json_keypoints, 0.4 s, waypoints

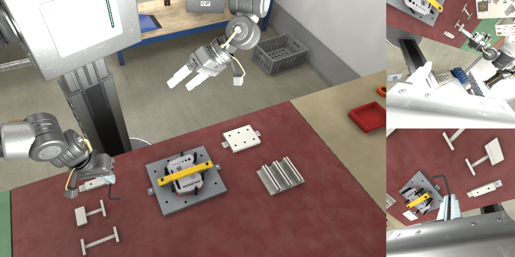R 453 -172 139, 10 29 -95, -60 -74 -29, 4. L 454 104 368, -33 -66 -67, 15 -74 65, 88. Camera 914 -245 911, -47 40 -79, 63 78 2
{"right": {"points": [440.9, -207.0, 253.2, 460.4, -163.3, 142.5, 445.8, -181.3, 135.5]}, "left": {"points": [494.1, 183.2, 448.8, 461.9, 63.9, 403.1, 445.8, 144.6, 332.5]}}

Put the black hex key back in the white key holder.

{"right": {"points": [427.7, -205.7, 225.9, 468.3, -187.4, 114.0, 450.6, -195.3, 108.2]}, "left": {"points": [494.2, 183.1, 448.7, 462.1, 63.9, 403.1, 445.9, 144.5, 332.5]}}
